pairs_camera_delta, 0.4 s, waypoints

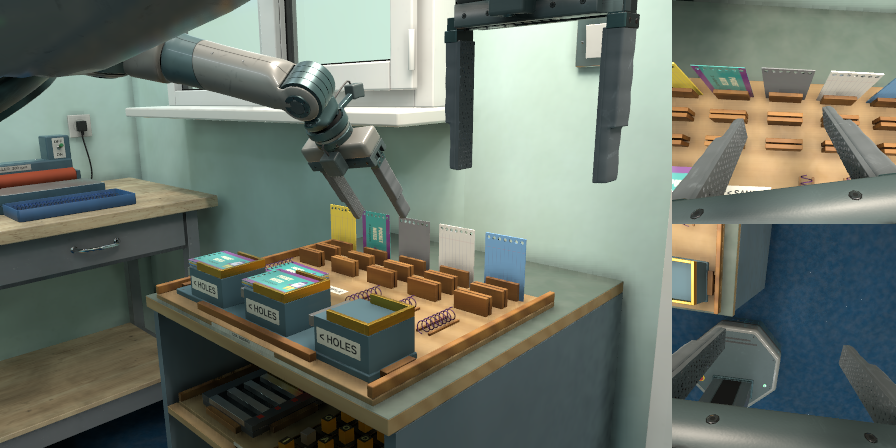R 170 -56 529, 3 97 22, 69 14 -71, 128. L 76 -26 1040, 47 67 57, 78 0 -63, 86. Base. Camera 360, -3 -97 -23

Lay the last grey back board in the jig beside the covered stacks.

R: position x=+0 y=+0 z=+0 rotation rx=+0.0 ry=+0.0 rz=+0.1 | L: position x=+56 y=+32 z=+55 rotation rx=+11.5 ry=+8.2 rz=+1.2 | base forward=+0 left=+0 turn_left=+0.0
